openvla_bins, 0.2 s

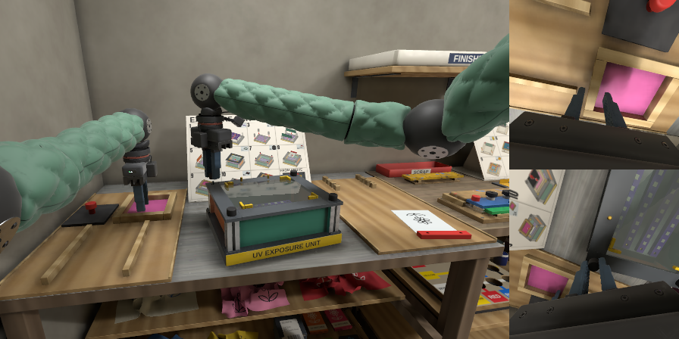R -113 10 736, 0 96 28, 75 18 -63, 19. L -302 92 745, 0 96 29, -17 -28 95, 34. Base. Camera 353, 0 -96 -28

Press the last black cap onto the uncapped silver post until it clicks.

128 133 129 128 128 128 0 128 128 128 128 128 128 78 128 128 128
